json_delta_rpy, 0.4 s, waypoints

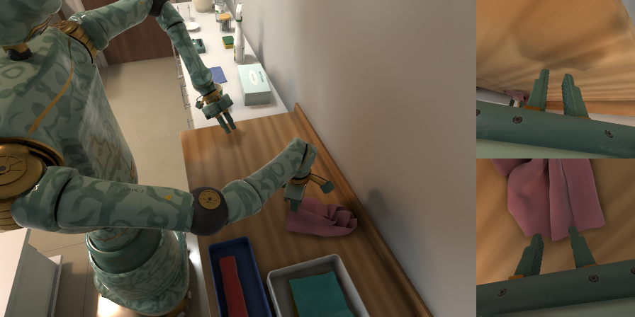R 623 -165 50, 11 -7 -99, -55 -83 0, 36. L 484 202 45, 38 -54 -75, 81 59 -1, 20. Base. Camera 371 -551 767, 12 63 -77, 98 -20 -1

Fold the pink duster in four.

{"right": {"position": {"x": -2.1, "y": 0.1, "z": -32.7}, "rotation": {"roll": -0.1, "pitch": 0.2, "yaw": 0.6}, "grip": 0.27}, "base": {"forward": 0.2, "left": -0.2, "turn_left": 0.0}}
